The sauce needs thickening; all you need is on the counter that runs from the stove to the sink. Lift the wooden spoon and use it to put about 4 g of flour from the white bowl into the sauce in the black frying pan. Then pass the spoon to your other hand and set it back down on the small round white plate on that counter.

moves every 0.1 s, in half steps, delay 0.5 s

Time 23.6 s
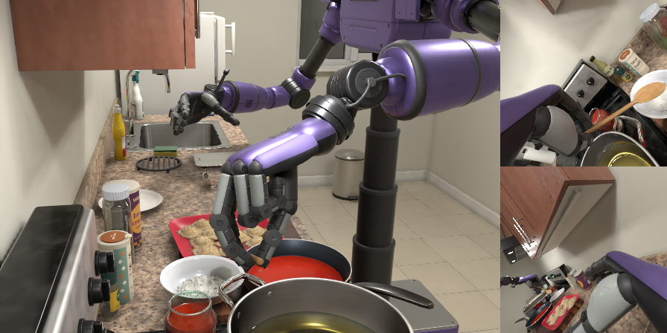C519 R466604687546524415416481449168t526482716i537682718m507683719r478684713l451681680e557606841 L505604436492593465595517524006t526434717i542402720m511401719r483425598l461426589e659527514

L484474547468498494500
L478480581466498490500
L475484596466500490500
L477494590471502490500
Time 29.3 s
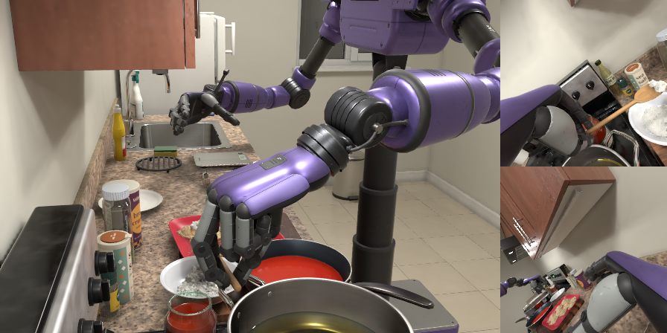C519 R466604687546524415416481449168t526481716i537682718m507683719r478684713l451681680e557606841 L496613439481598490593521531006t526434717i541402719m511401719r483425597l461426589e647543518

L512498500
L519500500
L534500499
L553504499500500500500
L563506498
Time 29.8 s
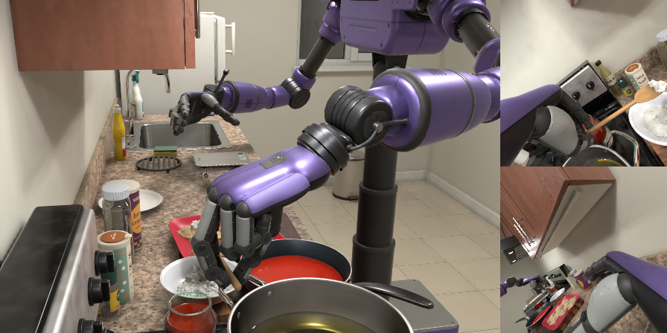C519 R466604687546524415416481449168t526482716i537682718m507683719r478684713l451681680e557606841 L496613439481598490593521531006t526434717i541402719m511401719r483425597l461426589e648543518

L569508497e514510504
L568508499502500497500e508534513
L572510500e505558522
L577514500503502495500e500572529
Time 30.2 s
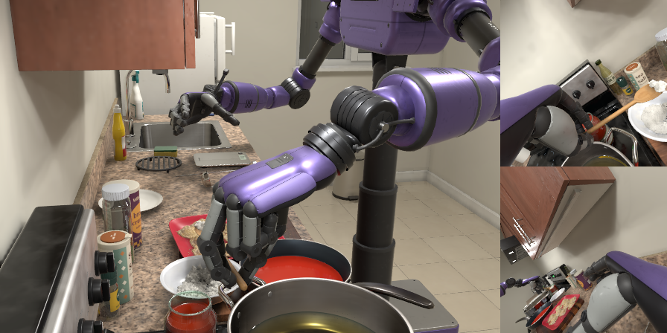C519 R466604687547524415416481449168t526482716i537682718m507683719r478684713l451681680e557606841 L499613439480597489592522531006t526434717i541402719m511401719r483425597l461426589e651542518

L578516501e499566528
L573516505e501538517
L569514505504500493500
L568510506
